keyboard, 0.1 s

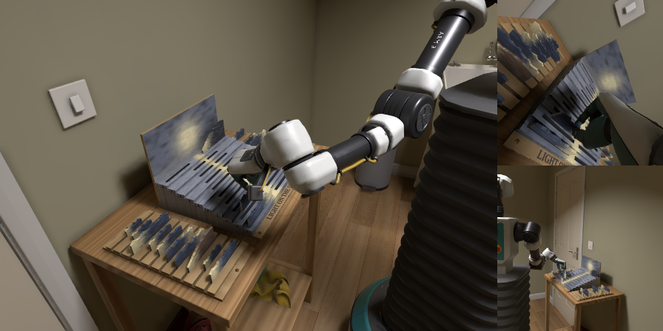R -21 418 590, 11 91 39, -87 -10 48, 0, tips 15 38 124, 16 54 126, 7 45 64, -10 42 58, -22 41 52. Base. Camera 1354, -3 52 86, 100 6 0

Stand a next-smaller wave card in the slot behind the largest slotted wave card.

> a1 f2 i1
